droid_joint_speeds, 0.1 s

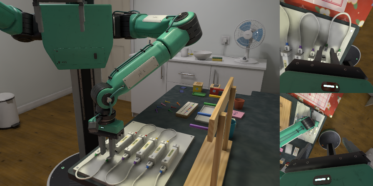R joints 116 19 -87 96 -64 98 -100, 501 -3 1220, 0 0 -100, 0 -100 0, 110. L joints 93 26 -122 97 88 -59 39, 566 113 808, 1 0 -100, -54 -84 -1, 26. Torso joints 639. Camera 1241 130 1265, -93 13 -34, 14 99 0

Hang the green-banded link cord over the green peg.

[0.02, -0.01, 0.02, -0.05, 0.02, 0.03, -0.03, 0.00, 0.09, -0.17, 0.06, -0.18, 0.22, -0.10, 1.17, 0.77, -0.024]
